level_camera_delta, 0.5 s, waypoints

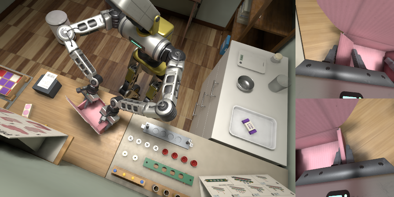R -346 1032 415, -46 77 -44, -70 0 72, 9. L -208 1007 276, -45 80 -40, -70 -5 71, 47. Base. Camera 1057, 5 91 42, 100 -6 0

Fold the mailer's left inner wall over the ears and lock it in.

R498516500499500501498 L504516488492499501497 B500500500
